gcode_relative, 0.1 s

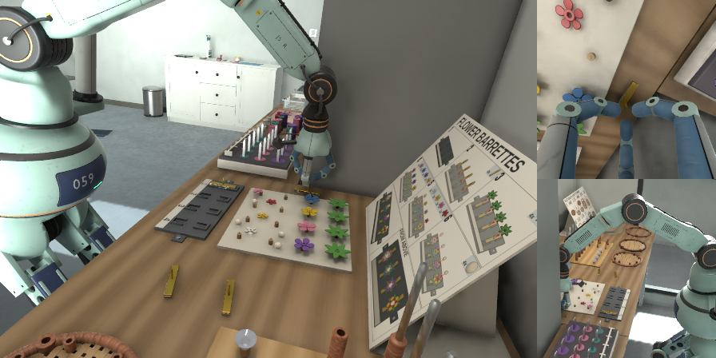R 563 198 42, 0 17 -99, 5 98 17, 18, tips 0 -17 133, 15 8 132, -15 8 132. Base. Camera 626 -591 383, -19 89 -41, 97 25 8

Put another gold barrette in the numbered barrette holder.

G91 G1 X0.9 Y1.1 Z-6.5 A0.0 B0.1 C-0.7 S17.9
